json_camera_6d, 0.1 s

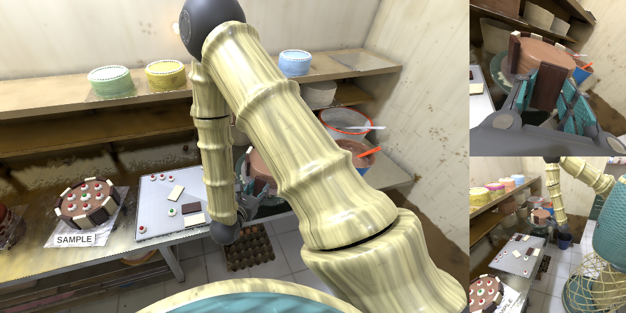R 89 121 759, 51 -36 78, 86 28 -43, 46. Base. Camera 1641, 0 -73 -69
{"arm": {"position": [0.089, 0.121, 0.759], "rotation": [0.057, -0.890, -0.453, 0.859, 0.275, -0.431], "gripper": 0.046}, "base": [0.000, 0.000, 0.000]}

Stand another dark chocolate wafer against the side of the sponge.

{"arm": {"position": [0.093, 0.119, 0.763], "rotation": [0.011, -0.815, -0.579, 0.886, 0.276, -0.372], "gripper": 0.040}, "base": [0.000, 0.000, 0.000]}
